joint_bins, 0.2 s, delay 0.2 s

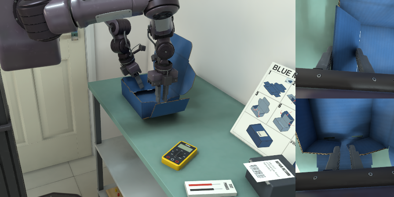R joints 103 22 -126 92 -59 11 69, 494 -122 930, 1 0 -100, 100 -1 1, 20. L joints 88 32 -115 105 -53 -30 156, 497 97 903, 42 -4 -91, -4 -100 3, 47. Torso joints 800. Base. Camera -37 -1012 1470, 41 78 -46, 89 -45 4

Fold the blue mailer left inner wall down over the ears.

128 128 128 128 128 128 128 46 128 129 128 129 129 126 128 86 128 128 128 128
